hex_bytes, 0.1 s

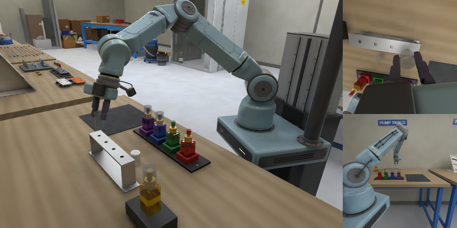R -203 294 664, -19 93 -30, -86 -1 52, 28. Base. Camera 448, 1 40 92, 100 -2 0

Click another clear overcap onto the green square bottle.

76471E766800800800BF4800800800
